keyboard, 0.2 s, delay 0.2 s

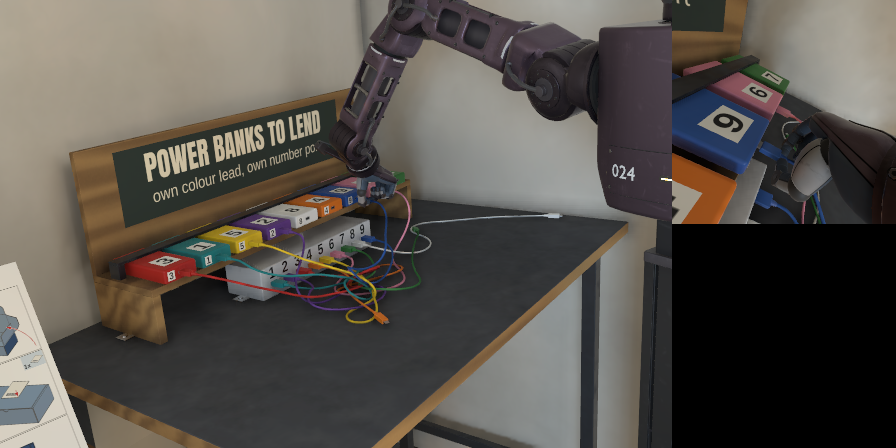R 36 391 1426, -16 96 23, 69 -5 72, 0, tips 14 31 90, 17 44 92, 6 37 59, -8 33 53, -18 33 48. Base. Camera 1322, -2 29 96, 100 9 0

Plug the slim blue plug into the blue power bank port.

> a1 r2 w1 thumb 0 2 -2 index 0 -2 -1 middle 0 0 -1 ring 0 0 -1 little -1 0 -1
